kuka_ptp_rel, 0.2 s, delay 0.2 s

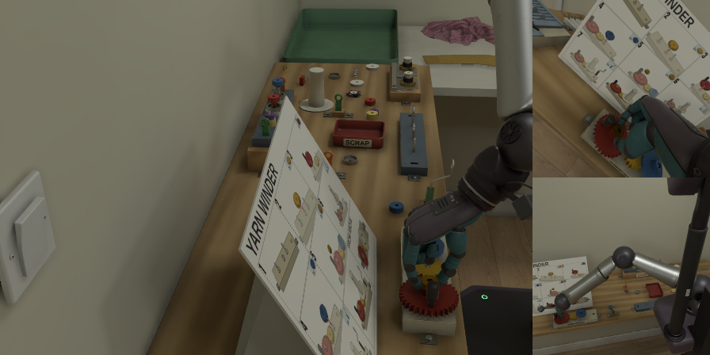R joints -63 74 26 58 104 -57 -72, 320 624 60, 0 1 -100, 99 17 0, 10, tips 10 29 124, 17 64 125, 7 45 70, -10 42 62, -22 40 57. Torso joints 810. Base. Camera 407 1445 673, 15 -86 -48, -99 -15 -3

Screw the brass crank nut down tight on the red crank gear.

GRIP(17.8)
SET_thumb({thumb_x -2.0, thumb_y -3.4, thumb_z 0.1})
SET_index({index_x 0.6, index_y 3.3, index_z 0.2})
